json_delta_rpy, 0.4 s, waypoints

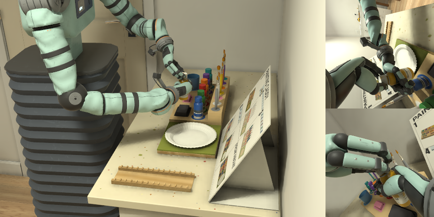R 399 45 159, -19 97 -11, 98 20 1, 0, tips 12 43 100, 18 40 102, 4 30 98. L 403 0 202, 66 -5 -75, 6 100 -2, 18, tips 9 -21 104, 17 -52 105, 2 -53 105. Base. Camera 544 -1446 780, -13 89 -44, 99 13 -3

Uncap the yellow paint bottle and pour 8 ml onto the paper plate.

{"right": {"position": {"x": -1.3, "y": 0.9, "z": -1.1}, "rotation": {"roll": 0.1, "pitch": -0.3, "yaw": -1.2}, "thumb": {"thumb_x": 12.0, "thumb_y": 22.0, "thumb_z": -14.0}, "index": {"index_x": -2.0, "index_y": -23.3, "index_z": -16.4}, "middle": {"middle_x": 0.2, "middle_y": -5.1, "middle_z": -4.2}}, "left": {"position": {"x": 2.4, "y": 0.7, "z": 0.6}, "rotation": {"roll": 0.1, "pitch": -0.5, "yaw": 1.3}, "grip": 0.04, "thumb": {"thumb_x": 12.5, "thumb_y": -40.9, "thumb_z": -21.9}, "index": {"index_x": -0.3, "index_y": 17.9, "index_z": -8.0}, "middle": {"middle_x": 2.4, "middle_y": 19.5, "middle_z": -10.7}}, "base": {"forward": -0.1, "left": 0.1, "turn_left": 0.0}}
